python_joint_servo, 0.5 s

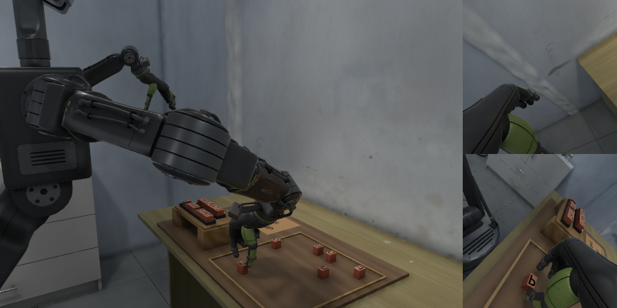R joints 72 68 -100 93 127 -55 -91, 389 -290 50, 1 5 -100, -8 100 5, 20, tips 15 22 125, 15 72 126, 6 44 74, -10 40 66, -21 39 60. L joints 84 79 -56 106 77 -85 29, 461 418 355, -1 0 -100, -100 -9 1, 96, tips 15 12 123, 21 -106 124, 4 -106 125, -13 -107 122, -28 -104 102. Torso joints 407. Base. Camera -33 -952 462, 50 84 -20, 86 -52 -1
right.servo_j([1.260, 1.192, -1.742, 1.627, 2.212, -0.965, -1.589])
right.gripper.move(0.020)
right.move_thumb(0.015, 0.022, 0.125)
right.move_index(0.015, 0.072, 0.126)
right.move_middle(0.006, 0.044, 0.074)
right.move_ring(-0.010, 0.040, 0.066)
right.move_little(-0.021, 0.039, 0.060)
left.servo_j([1.458, 1.382, -0.979, 1.848, 1.352, -1.487, 0.513])
left.gripper.move(0.096)
left.move_thumb(0.015, 0.012, 0.123)
left.move_index(0.021, -0.106, 0.124)
left.move_middle(0.004, -0.106, 0.125)
left.move_ring(-0.013, -0.107, 0.122)
left.move_little(-0.028, -0.104, 0.102)
torso.move(0.407)
base.move(0.000, 0.000, 0.000)

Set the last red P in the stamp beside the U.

right.servo_j([1.218, 1.168, -1.739, 1.595, 2.216, -0.945, -1.621])
right.gripper.move(0.006)
right.move_thumb(0.015, 0.032, 0.125)
right.move_index(0.015, 0.059, 0.126)
right.move_ring(-0.010, 0.040, 0.065)
